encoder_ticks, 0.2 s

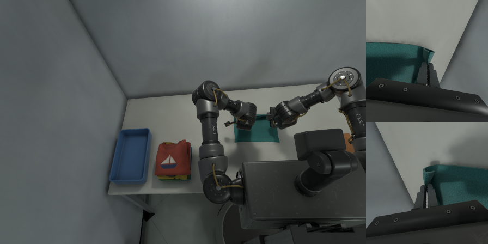R joints 105 4 -127 115 -61 -43 108, 568 -81 47, 68 6 -73, -73 1 -69, 5. L joints 104 7 -126 115 -60 -43 104, 570 83 47, 68 -8 -73, 73 -1 68, 4. Torso joints 634. Base. Camera -127 278 1074, 55 13 -83, 1 -99 -14
3246,2096,598,3357,1356,1562,3282,5,3234,2125,615,3357,1371,1553,3226,4,634,0,0,2048

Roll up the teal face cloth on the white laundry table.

3208,2069,594,3382,1255,1440,3390,7,3216,2089,585,3386,1310,1433,3327,1,632,0,0,2048
